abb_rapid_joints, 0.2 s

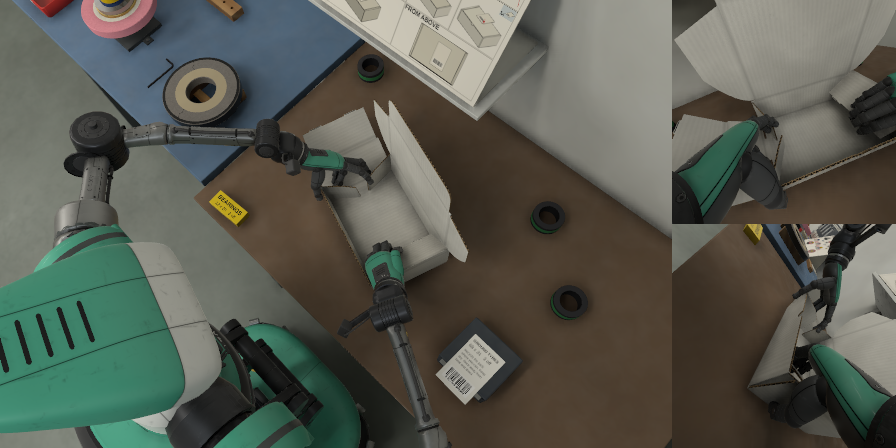R joints 57 56 -67 123 51 -49 -9, 466 -85 31, 33 -7 -94, 35 94 5, 57, tips 15 19 124, 21 92 125, 4 90 126, -12 92 121, -32 81 111. L joints 82 61 -89 104 90 -37 29, 518 123 55, -21 -44 -88, -94 34 5, 96, tips -7 -6 120, 24 -124 113, 2 -125 114, -12 -46 114, -26 -52 107. Torso joints 221. Base. Camera 235 -327 1183, 19 33 -92, 71 -70 -11
T_ROB_R: MoveAbsJ [56.5,56.2,-66.6,122.5,51.3,-48.9,-9.4], vmax, fine, tool0;
T_ROB_R: g_MoveTo 57.3;
T_ROB_R: Set_thumb [15.5,18.5,124.3];
T_ROB_R: Set_index [21.3,92.0,125.0];
T_ROB_R: Set_middle [4.2,89.6,125.7];
T_ROB_R: Set_ring [-12.0,91.9,121.5];
T_ROB_R: Set_little [-32.3,81.2,111.3];
T_ROB_L: MoveAbsJ [82.2,60.6,-88.6,104.2,89.7,-37.4,28.9], vmax, fine, tool0;
T_ROB_L: g_MoveTo 96.0;
T_ROB_L: Set_thumb [-7.5,-6.4,119.6];
T_ROB_L: Set_index [23.7,-123.8,112.6];
T_ROB_L: Set_middle [2.1,-124.5,114.1];
T_ROB_L: Set_ring [-12.0,-45.7,114.4];
T_ROB_L: Set_little [-25.8,-52.1,106.8];
Set_torso [221.2];
Set_base [0.0,0.0,0.0];

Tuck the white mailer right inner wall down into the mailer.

T_ROB_R: MoveAbsJ [58.1,55.9,-66.0,119.4,61.4,-49.1,-13.7], vmax, fine, tool0;
T_ROB_R: g_MoveTo 41.4;
T_ROB_R: Set_thumb [15.3,30.4,122.3];
T_ROB_R: Set_index [21.1,90.3,125.3];
T_ROB_R: Set_middle [4.2,89.3,125.7];
T_ROB_R: Set_ring [-12.2,88.1,121.2];
T_ROB_R: Set_little [-32.1,69.4,112.3];
T_ROB_L: MoveAbsJ [82.2,60.1,-88.7,103.7,90.2,-38.0,28.6], vmax, fine, tool0;
T_ROB_L: Set_thumb [-6.8,-8.8,120.0];
T_ROB_L: Set_index [20.7,-121.0,114.3];
T_ROB_L: Set_middle [4.2,-123.9,114.6];
T_ROB_L: Set_ring [-12.1,-45.9,114.6];
T_ROB_L: Set_little [-25.6,-52.2,106.8];
